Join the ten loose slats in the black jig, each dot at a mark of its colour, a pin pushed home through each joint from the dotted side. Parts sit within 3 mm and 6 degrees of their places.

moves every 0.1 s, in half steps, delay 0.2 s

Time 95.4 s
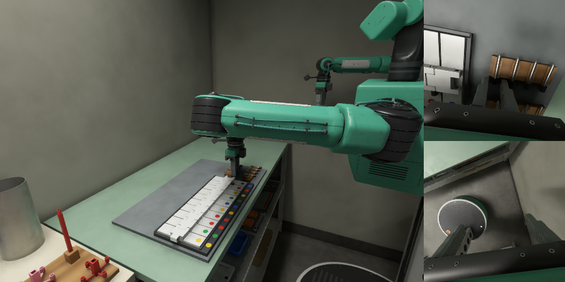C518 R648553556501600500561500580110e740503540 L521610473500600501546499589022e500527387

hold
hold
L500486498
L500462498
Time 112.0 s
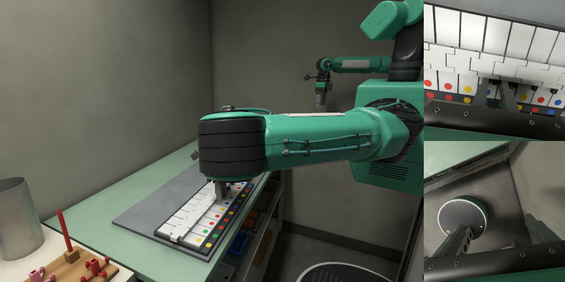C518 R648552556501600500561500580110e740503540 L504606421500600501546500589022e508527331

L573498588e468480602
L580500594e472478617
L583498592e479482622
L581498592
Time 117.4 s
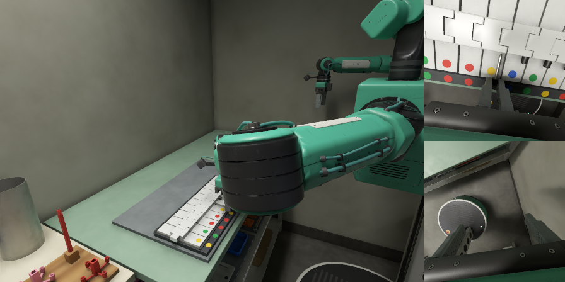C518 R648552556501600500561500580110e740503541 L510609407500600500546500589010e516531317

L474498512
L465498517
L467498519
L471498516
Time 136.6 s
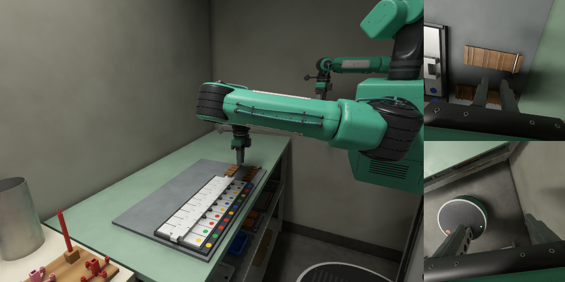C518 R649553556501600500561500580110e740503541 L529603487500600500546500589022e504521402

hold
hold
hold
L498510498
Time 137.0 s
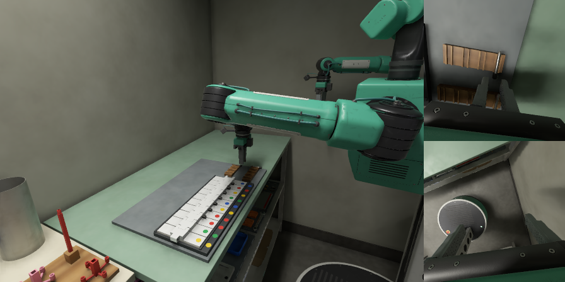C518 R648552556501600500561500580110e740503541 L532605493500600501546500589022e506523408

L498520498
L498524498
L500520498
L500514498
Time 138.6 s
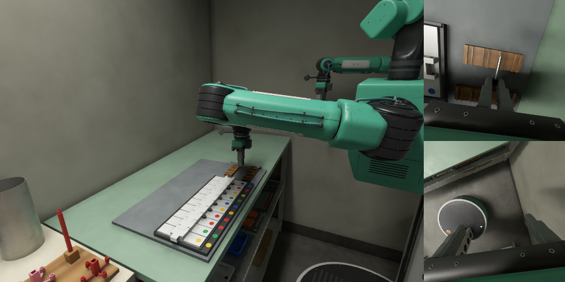C518 R648553556501600500561500580110e740503541 L528604481499600501546499589010e503522399

L460498366e495500366
L462500367e504508361
L460500366e514510358
L458498366498498500500e526510358
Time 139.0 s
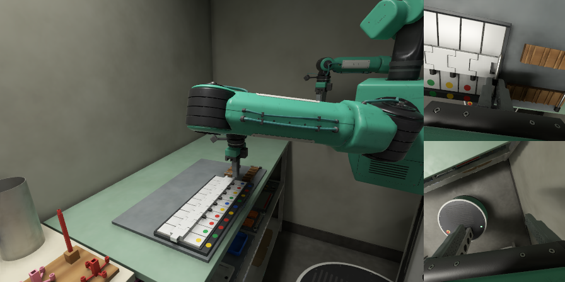C518 R648552556501600500561500580110e740503541 L519604450500600501546499589010e500521363

L459498364e538514358
L459498364e549524356
L460498366e560528364
L458500366e571534367
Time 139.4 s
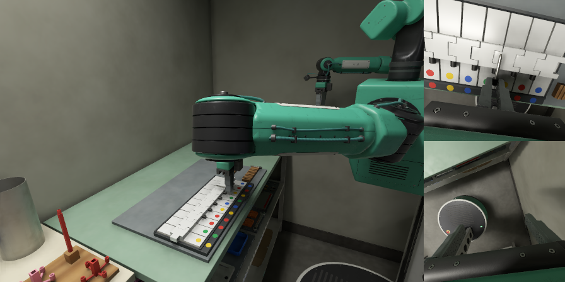C518 R648552556501600500561500580110e740503541 L510604422500600501545499589010e508524332

Re498498502 L458500368e580544377
L460498370e587542386
L461504374
L473520413
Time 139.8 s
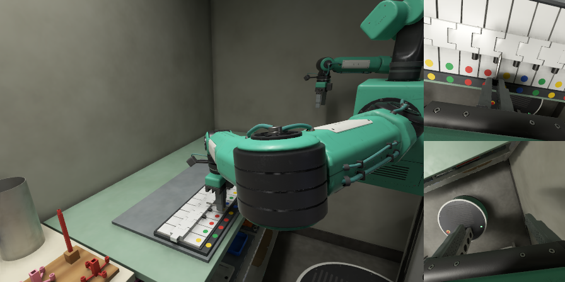C518 R648552556501600500561500580110e740503541 L501604394500600501545499589010e525533305

L485530451
L495524483
hold
hold
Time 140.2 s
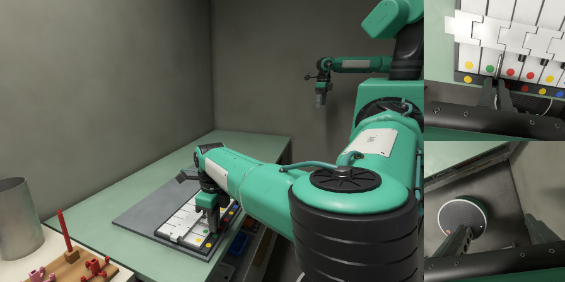C518 R648552556501600500561500580110e739503541 L498609381500600500545500589010e533537297

hold
hold
L500498500502500500500
L502498502
hold
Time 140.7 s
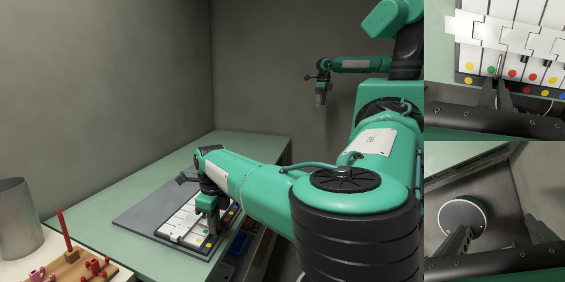C518 R648552556501600500561500580110e739503541 L498609381500600500545500589010e534537297

hold
hold
L498500502
L495500503
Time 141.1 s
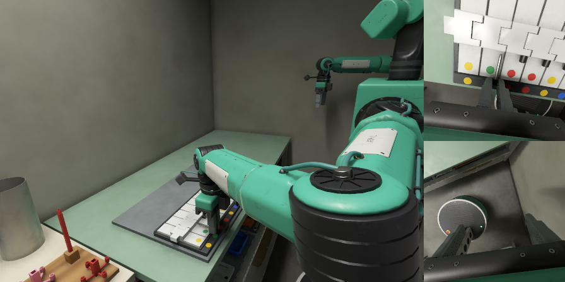C518 R648552556501600500561500580110e739503541 L498609382500600501545499589010e534537297

L489500506
L485498508
L474498514
L467498519
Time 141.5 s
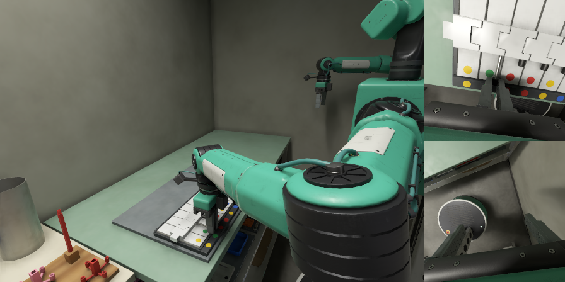C518 R648552556501600500561500580110e739503541 L496609383500600501545499589010e532537298

L467498519
L471496516500500502500
L480496511
L489498504
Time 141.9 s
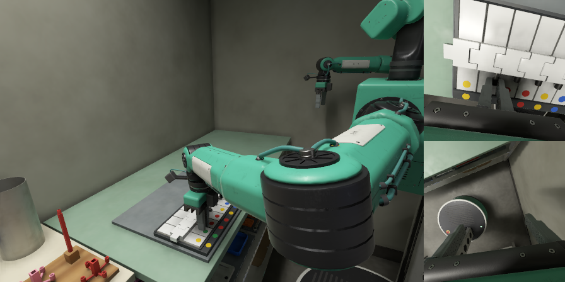C518 R648552556501600500561500580110e739503541 L489609386500600501545499589010e527535303

hold
hold
hold
L500498500500500500512
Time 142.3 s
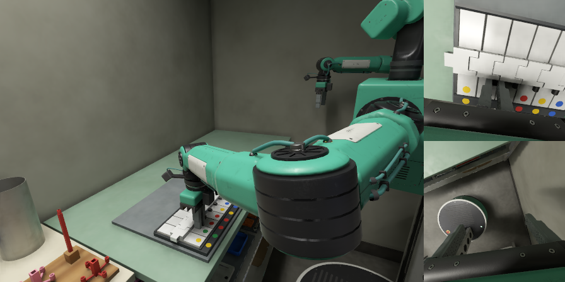C518 R648552555501600500561500580110e739503541 L487609387499600500545500589010e526534305

hold
hold
hold
L502496498
L502478498
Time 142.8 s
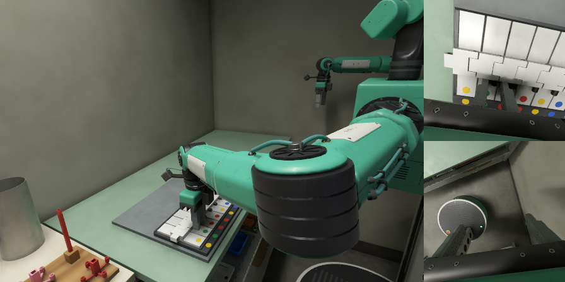C518 R648552556501600500561500580110e739503541 L487609387500600500545500589022e525534305

L505462505
L526466539
L551482575e463472545
L571496600
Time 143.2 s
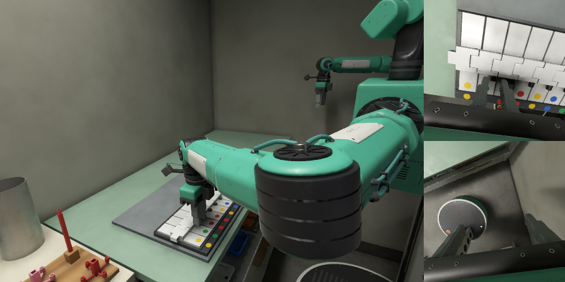C518 R648552555501600500561500580110e739503541 L489603390499600501545500589022e525533306

L576498609
L580498612
L582498612
L582500612e446468625
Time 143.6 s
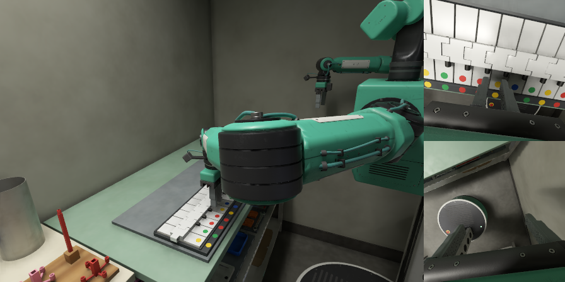C518 R648552556501600500561500580110e739503541 L504603413499600500545500589022e513526323

L579500614
L579498614
L578498611e472486641
L579498614e481488647
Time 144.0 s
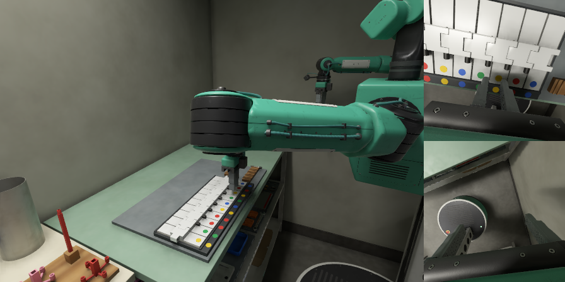C518 R648553556501600500561500580110e739503541 L520603437499600500545500589022e503521350

L577498613e493490647
L577500613e503498646
L578498611e514500642
L578498611e523504637
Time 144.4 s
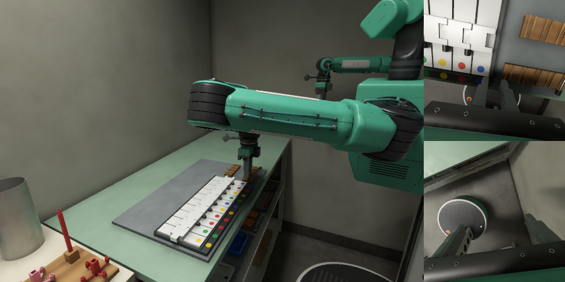C518 R648553556501600500561500580110e740503541 L534603458499600500545500589022e500518374

L573500605e531506626
L556508580e529510598
L537514550
L517512523
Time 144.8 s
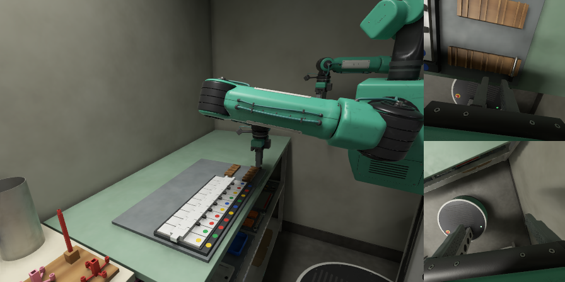C518 R648553556501600500561500580110e740503541 L550603482500600500545500589022e505519403

hold
hold
hold
hold
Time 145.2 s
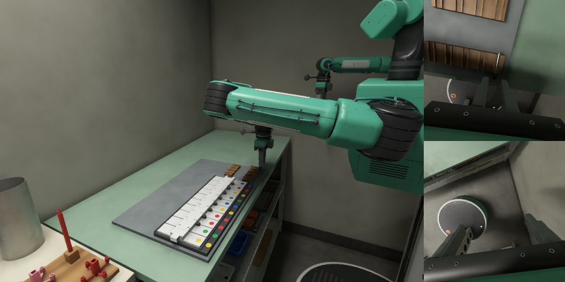C518 R648552556501600500561500580110e740503541 L553605486500600500545500589022e508520411

hold
L499498496
hold
hold
L501498496500502500500
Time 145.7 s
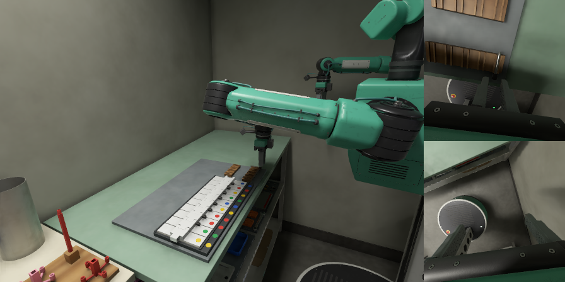C518 R648553556501600500561500580110e740503541 L553605486500600500545500589022e508520411

hold
hold
L500510498
L502520500
